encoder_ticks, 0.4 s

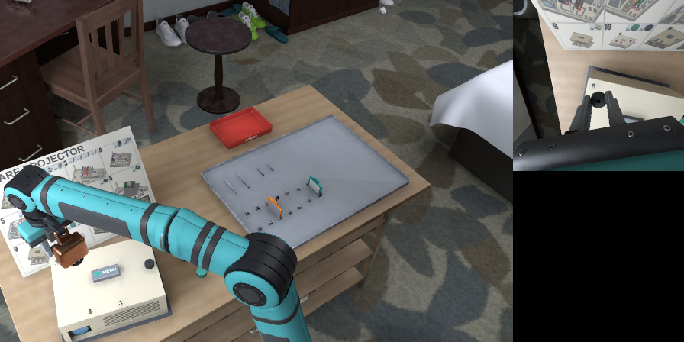R joints -12 12 85 0 83 -160, 769 149 164, 0 0 -100, -14 -99 0, 24. Camera -11 498 1216, 35 -60 -72, -83 -55 6
1914,2187,3009,2050,2995,227,24

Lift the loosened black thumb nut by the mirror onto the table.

1973,2123,3071,2047,3000,658,12
